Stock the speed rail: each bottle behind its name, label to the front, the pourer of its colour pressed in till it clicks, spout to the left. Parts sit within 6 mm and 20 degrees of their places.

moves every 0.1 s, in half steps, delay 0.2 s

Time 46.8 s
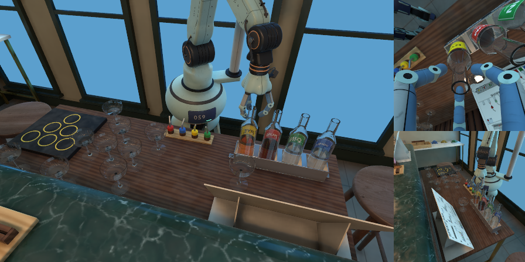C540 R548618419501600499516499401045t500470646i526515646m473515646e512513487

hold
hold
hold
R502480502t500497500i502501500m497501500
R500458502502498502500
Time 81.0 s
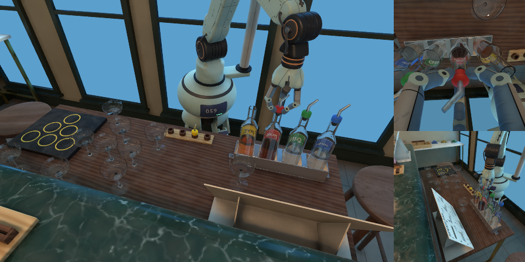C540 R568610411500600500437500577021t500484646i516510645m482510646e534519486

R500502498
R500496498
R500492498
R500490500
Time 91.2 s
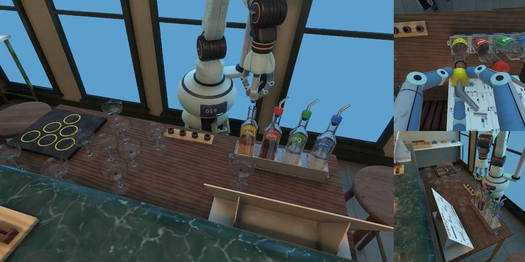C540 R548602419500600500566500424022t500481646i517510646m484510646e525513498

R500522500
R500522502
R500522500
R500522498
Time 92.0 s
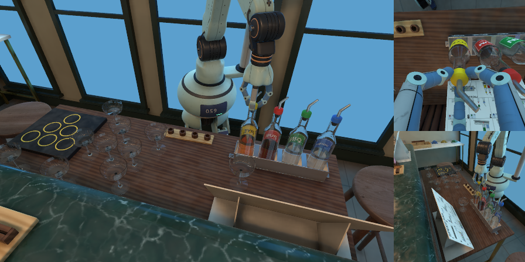C540 R548610418500600500566499424022t500481646i517510645m484510646e526514495

R500508500t500527484i468481476m534480474
R500502500t500528483i466480474m535479472
R500498500
R500496500
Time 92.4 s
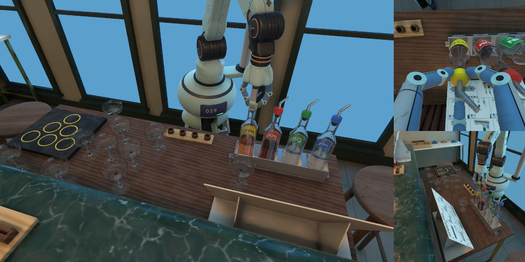C540 R548610418500600500566500424021t500482646i517510645m484510646e525514496

R500496500t500526485i469482477m533481475
Rt500522488i474485482m528484481
Rt500524486i470483479m531482477
Rt500527484i468481475m534480474
Rt500522488i473484482m528483481
Rt500508497i490494495m510494495
R500498500t500499500i501501500m499501500
Rt500497500i503502500m497502500
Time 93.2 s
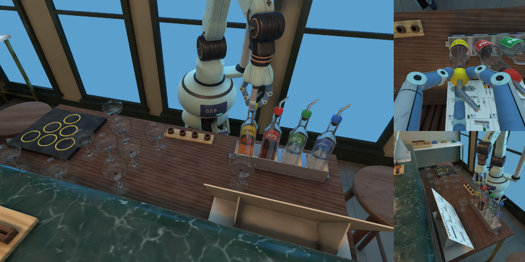C540 R548610418500600500566500424022t500481646i517510646m484510646e525514496

Rt500495500i504502500m496502500
Rt500490500i508505500m491505500
Ri507504500
Rt500495500i505503500m495503500
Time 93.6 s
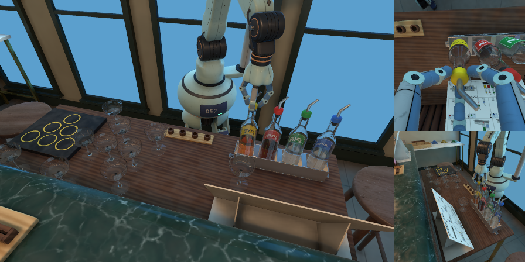C540 R548610418500600500566500424033t500475646i521512646m479512647e525514496

R500498500t500495500i505502500m495502500
R500478500t500492500i507504500m493504500
R500456502
R498432504500500502500
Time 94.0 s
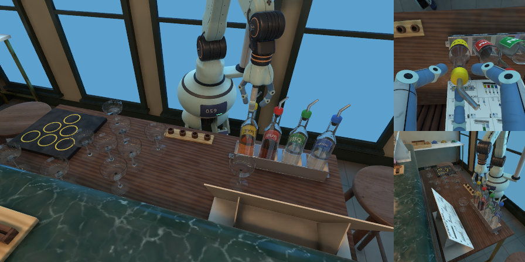C540 R548608418500600500566500424050t500467646i528516646m472516647e525514496

R493418507
R471422523
R446438542
R426460559
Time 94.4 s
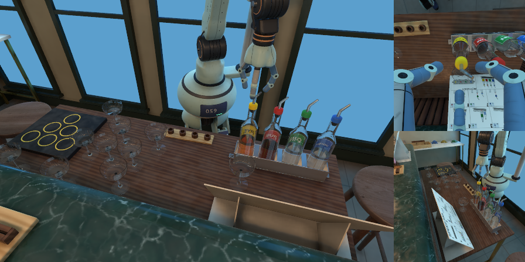C540 R545592421500600500566500425060t500462646i533519646m467519647e523511503

R421478565
R437488552
R459494533
R478498515
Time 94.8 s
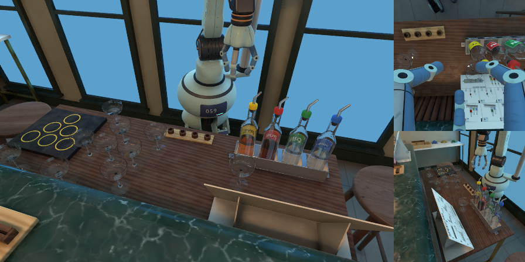C540 R530585433500600499566499425060t500462646i533519646m467519647e519508519

R493500505
hold
hold
hold
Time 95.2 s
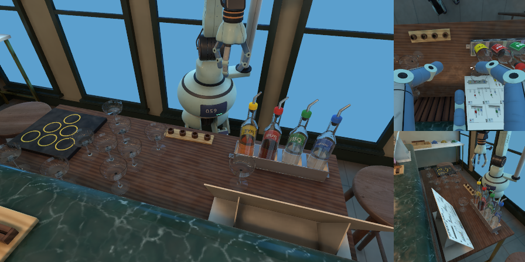C540 R527585436500600500566500425060t500462646i533519646m467519647e519508521

hold
hold
hold
hold
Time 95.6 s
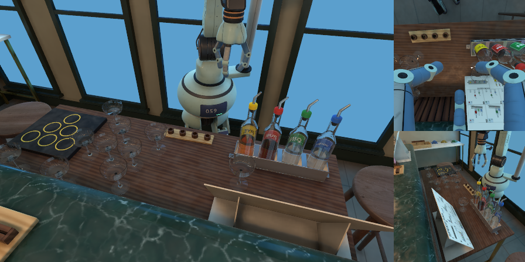C540 R527585436500600500566500425060t500462646i533519646m467519647e519508521

hold
hold
hold
hold
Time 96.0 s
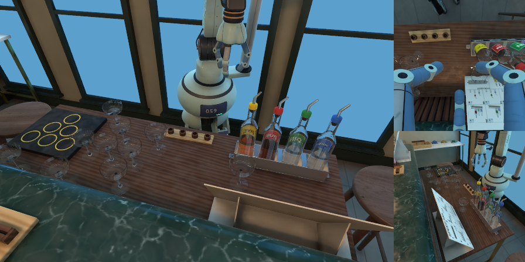C540 R527585436500600500566500425060t500462646i533519646m467519647e519508521

done
